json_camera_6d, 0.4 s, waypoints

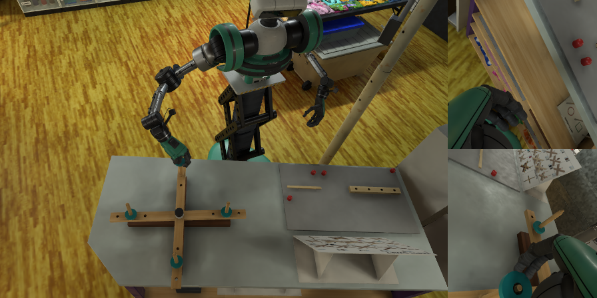R -186 48 1229, -7 63 77, 87 41 -26, 38, tips 15 19 124, 24 72 125, 6 72 125, -10 43 56, -22 42 51. L 452 -155 1562, -80 60 -1, -55 -74 -39, 52, tips 15 -13 124, 21 -80 125, 4 -81 125, -12 -80 121, -27 -83 110. Base. Camera 2077, 8 -59 -80
{"right": {"position": [-0.186, 0.048, 1.229], "rotation": [0.483, -0.658, 0.578, 0.873, 0.413, -0.259], "gripper": 0.038, "thumb": [0.015, 0.019, 0.124], "index": [0.024, 0.072, 0.125], "middle": [0.006, 0.072, 0.125], "ring": [-0.010, 0.043, 0.056], "little": [-0.022, 0.042, 0.051]}, "left": {"position": [0.452, -0.155, 1.562], "rotation": [0.240, 0.308, -0.921, -0.553, -0.736, -0.390], "gripper": 0.052, "thumb": [0.015, -0.013, 0.124], "index": [0.021, -0.080, 0.125], "middle": [0.004, -0.081, 0.125], "ring": [-0.012, -0.080, 0.121], "little": [-0.027, -0.083, 0.110]}, "base": [0.000, 0.000, 0.000]}

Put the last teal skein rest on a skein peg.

{"right": {"position": [-0.186, 0.053, 1.233], "rotation": [0.487, -0.693, 0.532, 0.870, 0.436, -0.230], "gripper": 0.022, "thumb": [0.016, 0.032, 0.122], "index": [0.023, 0.064, 0.124], "middle": [0.006, 0.066, 0.123], "ring": [-0.010, 0.043, 0.056], "little": [-0.021, 0.041, 0.051]}, "left": {"position": [0.452, -0.155, 1.562], "rotation": [0.240, 0.307, -0.921, -0.553, -0.736, -0.390], "gripper": 0.052, "thumb": [0.015, -0.013, 0.124], "index": [0.021, -0.080, 0.125], "middle": [0.004, -0.082, 0.125], "ring": [-0.012, -0.080, 0.122], "little": [-0.027, -0.082, 0.109]}, "base": [0.000, 0.000, 0.000]}
